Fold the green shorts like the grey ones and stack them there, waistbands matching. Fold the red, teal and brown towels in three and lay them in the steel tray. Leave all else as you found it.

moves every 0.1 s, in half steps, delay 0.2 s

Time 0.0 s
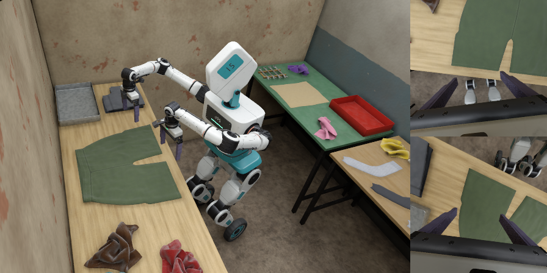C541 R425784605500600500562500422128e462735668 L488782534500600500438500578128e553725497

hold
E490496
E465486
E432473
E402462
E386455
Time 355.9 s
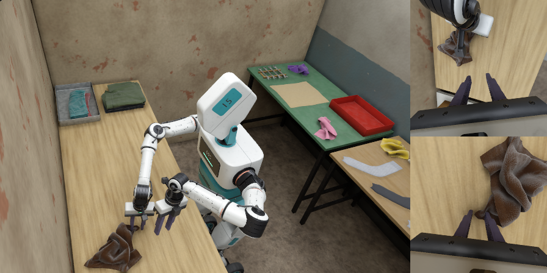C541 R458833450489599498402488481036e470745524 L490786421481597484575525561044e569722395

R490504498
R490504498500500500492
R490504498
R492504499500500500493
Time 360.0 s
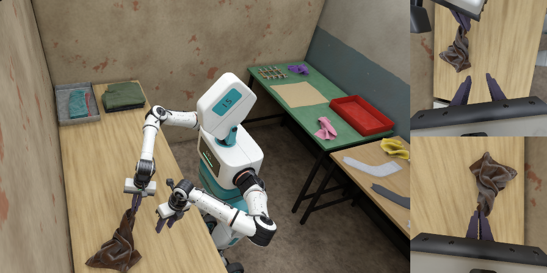C541 R456798454482598493402481492005e470726533 L491782422474597504578519559044e576727391

R507414525495514502500 L502484512523508508500
R505414524495514502500 L501486509522508509500
R507416525497514503500 L500486511522508509500
R508416527497514503500 L500486511520508509497
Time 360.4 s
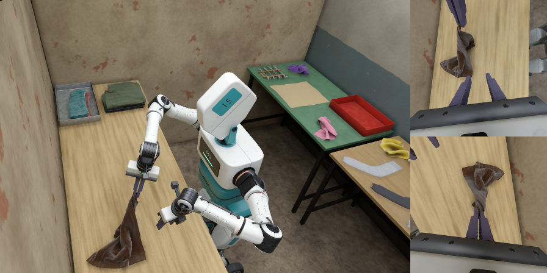C541 R457778459479597491402479504005e473715540 L492779424469593522581513556044e582732388

R506416531495516502500 L498486510520508509500
R506416533495516502500 L497488512520508509500
R505418535495516502500 L496488514520508509500
R506420537496516500500e525466528 L494488513519506510500e512510498
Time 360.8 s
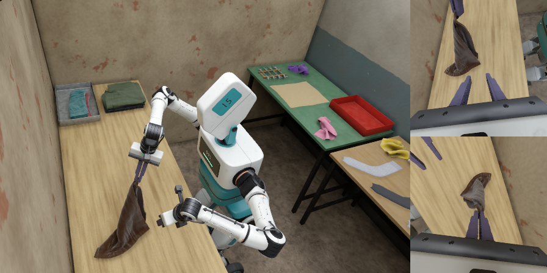C541 R459759466476596489404478516005e477707546 L492776426465585539584510553044e586737387

R507422540496516500500 L493488517518506510500
R507422540495518502500 L491486520518506510500
R505422544495518502500 L490488524520506509500
R506424546493516501500 L487488529522508509500
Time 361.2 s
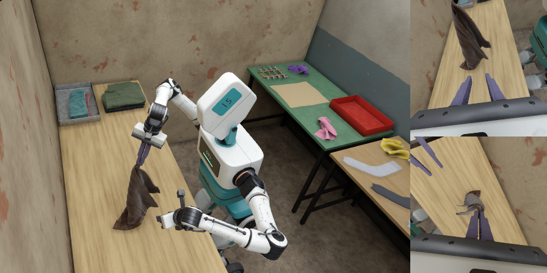C541 R460742474473596488407478528005e482700553 L491773430462576552586509550041e589740386

R508430547493516501500 L485488535523508512500
R507438549495516502500 L483488539523506512500
R507446544497514501500 L483488539519506510500
R504454541497512501500 L483490539518506510500
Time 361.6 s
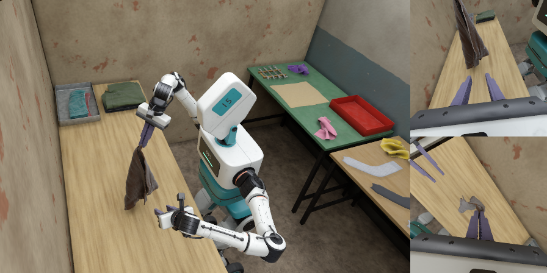C541 R462725485471595487411478541005e487695560 L488770437459563566588508547041e588743385

R504466537496510500500 L485494535516504509500
R504474532497508501500 L487494529514502508500
R503482523499506502500 L491494522510502507500
R503486514 L494496515507502503500e496496500
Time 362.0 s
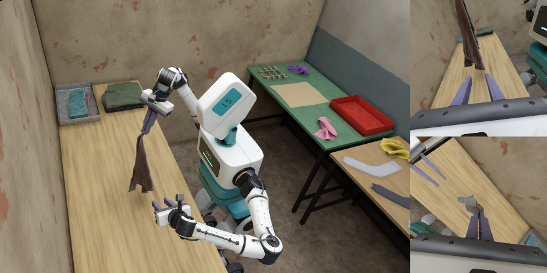C541 R463716493469594487415479549005e490692566 L484768445458551575589508545041e586746385

R501494509 L497500507
hold
hold
L500500500
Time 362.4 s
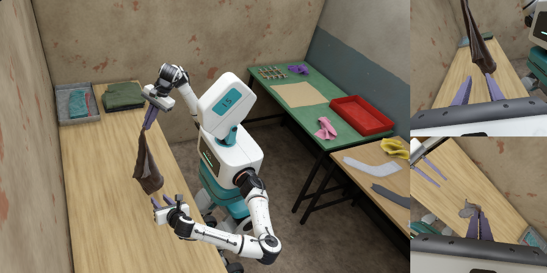C541 R464714496468594487417479551005e491691568 L483768447458547578590508544041e585746385

hold
hold
hold
R500500500498500499500
